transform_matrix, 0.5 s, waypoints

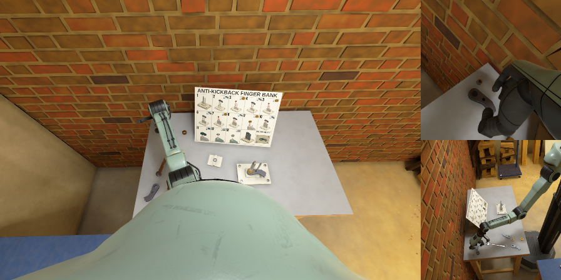R 686 309 898, -10 0 -100, 93 34 -9, 26, tips 22 24 129, 22 87 131, 8 53 90, -13 48 79. Base. Camera 99 4 1709, 53 3 -85, 5 -100 0
matrix: -0.343 0.934 -0.096 0.686 0.939 0.345 -0.003 0.309 0.030 -0.092 -0.995 0.898; gripper: 0.026; thumb: 0.022 0.024 0.129; index: 0.022 0.087 0.131; middle: 0.008 0.053 0.090; ring: -0.013 0.048 0.079
base: 0.000 0.000 0.000

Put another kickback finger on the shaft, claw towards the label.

matrix: -0.265 0.963 -0.048 0.701 0.963 0.267 0.044 0.301 0.055 -0.035 -0.998 0.867; gripper: 0.020; thumb: 0.022 0.028 0.129; index: 0.022 0.082 0.130; middle: 0.008 0.053 0.089
